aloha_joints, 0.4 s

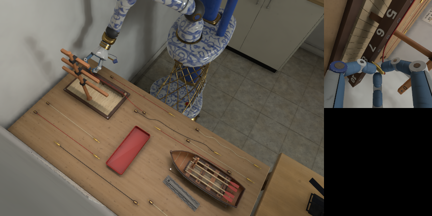R joints 42 53 -8 106 119 49 -155, 566 -334 84, 84 -2 -54, 54 1 84, 12, tips 0 -12 130, 14 7 133, -13 7 133. Torso joints 589. Base. Camera 1037 388 1152, -42 -22 -88, -55 83 6
[0.732, 0.917, -0.136, 1.847, 2.083, 0.850, -2.697, 0.09, 0.000, -0.012, 0.130, 0.014, 0.007, 0.133, -0.013, 0.007, 0.133, 0.589, 0.000, 0.000, 0.000]

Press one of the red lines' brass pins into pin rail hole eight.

[0.731, 0.911, -0.136, 1.849, 2.080, 0.848, -2.693, 0.12, 0.000, -0.017, 0.132, 0.015, 0.008, 0.133, -0.015, 0.008, 0.133, 0.590, 0.000, 0.000, 0.000]
